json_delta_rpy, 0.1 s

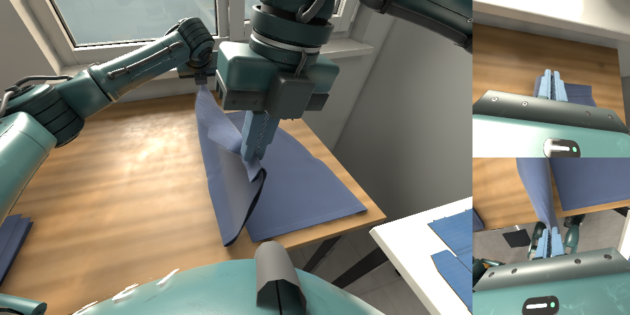R 307 20 1004, -7 16 -98, 40 -90 -17, 5. L 693 211 909, 66 22 -72, 33 -94 1, 5. Base. Head 9 46. Camera 109 12 1192, 69 10 -72, 15 -99 0

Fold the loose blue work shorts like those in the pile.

{"right": {"position": {"x": 6.9, "y": -15.6, "z": -2.9}, "rotation": {"roll": 0.9, "pitch": 0.3, "yaw": 0.0}, "grip": 0.00}, "left": {"position": {"x": 3.9, "y": -8.6, "z": -1.9}, "rotation": {"roll": 0.0, "pitch": -0.2, "yaw": 0.0}, "grip": 0.00}}
